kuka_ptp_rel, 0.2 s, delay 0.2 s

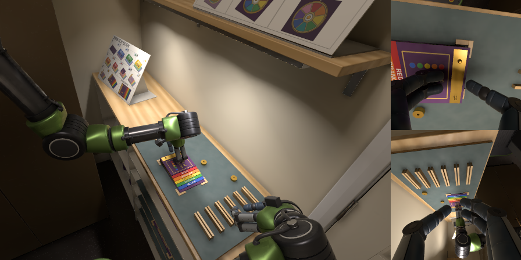R joints 15 10 104 -136 80 3, 560 -181 1053, -3 66 -75, -100 -5 0, 15, tips 0 -16 145, 12 16 147, -12 16 147. L joints -14 14 84 -44 -107 -82, 540 189 916, 2 7 -100, -6 100 7, 34, tips 0 24 129, 12 -27 131, -12 -27 131. Torso joints 735. Camera 263 -350 1527, 44 66 -61, 87 -48 11

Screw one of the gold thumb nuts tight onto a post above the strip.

L: PTP_REL {A1 0.00, A2 0.15, A3 0.85, A4 -0.26, A5 -0.71, A6 -0.76}
L: GRIP(30.7)
L: SET_index({index_x 0.0, index_y 1.6, index_z -0.5})
